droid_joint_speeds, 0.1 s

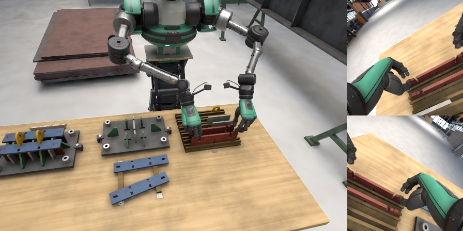R joints 79 18 -95 74 48 -53 75, 601 22 109, 2 17 -98, 100 1 2, 17, tips 14 31 125, 24 62 126, 6 63 125, -10 40 66, -22 39 60. L joints 74 51 -88 86 58 -44 51, 598 218 111, 2 -17 -99, -100 -1 -2, 17, tips 15 -31 124, 23 -63 125, 6 -63 125, -10 -40 66, -22 -39 60. Torso joints 374. Base. Camera 1193 -227 794, -71 17 -68, 19 98 4

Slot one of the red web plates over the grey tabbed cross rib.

[-0.12, 0.02, -0.07, 0.04, -0.37, 0.12, 0.24, 0.82, 0.000, 0.000, 0.000, 0.000, 0.000, 0.000, 0.000, 0.000, 0.000, 0.000, 0.000, 0.000, 0.000, 0.000, 0.000, -0.13, -0.04, -0.01, -0.11, -0.09, 0.24, -0.06, 0.82, 0.000, 0.000, 0.000, 0.000, 0.000, 0.000, 0.000, 0.000, 0.000, 0.000, 0.000, 0.000, 0.000, 0.000, 0.000, 0.000, 0.000, 0.000, 0.00]
